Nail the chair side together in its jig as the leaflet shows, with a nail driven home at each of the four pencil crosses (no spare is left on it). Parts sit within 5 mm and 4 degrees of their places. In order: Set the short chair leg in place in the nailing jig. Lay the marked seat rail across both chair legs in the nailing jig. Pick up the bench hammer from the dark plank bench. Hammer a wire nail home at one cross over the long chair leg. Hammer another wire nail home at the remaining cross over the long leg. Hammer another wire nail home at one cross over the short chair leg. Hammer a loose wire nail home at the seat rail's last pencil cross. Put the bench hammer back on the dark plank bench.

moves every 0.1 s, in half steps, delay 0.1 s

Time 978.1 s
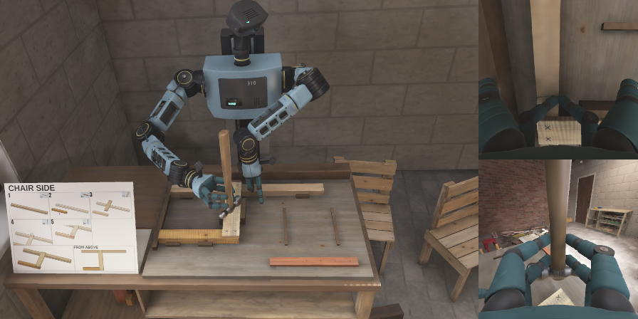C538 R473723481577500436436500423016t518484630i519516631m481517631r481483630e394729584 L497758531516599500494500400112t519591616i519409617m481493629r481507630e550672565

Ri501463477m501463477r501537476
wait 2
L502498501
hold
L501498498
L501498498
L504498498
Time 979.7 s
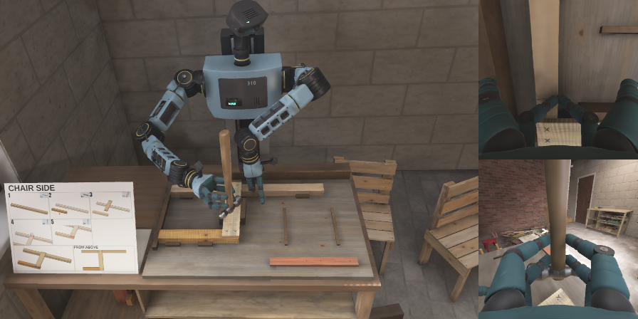C538 R473723481577500436436500423016t518484630i519516631m481517631r481483630e394729584 L498758530516599499494500400112t519591616i519409617m481493629r481507630e551672565

L502498507
L502498507
L502498507
hold
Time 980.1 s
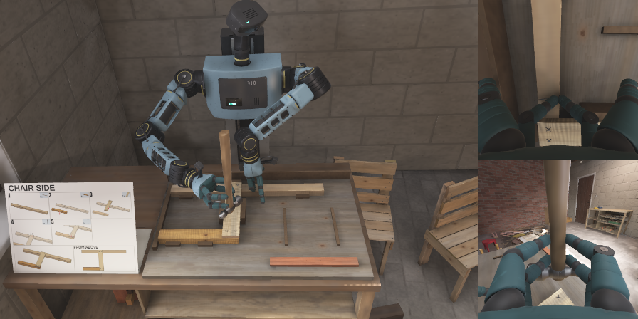C538 R473723481577500436436500423016t518484630i519516631m481517631r481483630e394729584 L498758531516599499494500400112t519591616i519409617m481493629r481507630e551672565

L500500506
hold
hold
hold
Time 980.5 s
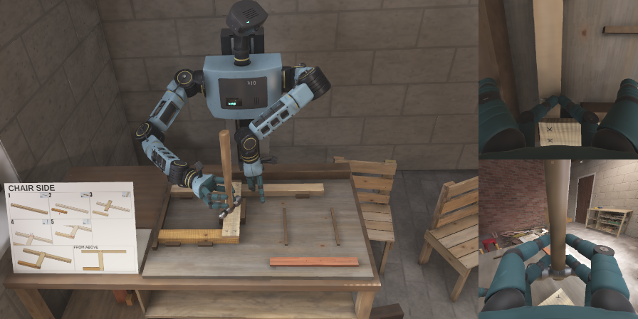C538 R473723481577500436436500423016t518484630i519516631m481517631r481483630e394729584 L498758532516599499494500400112t519591616i519409617m481493629r481507630e551672566

hold
L502498504
hold
L500498506
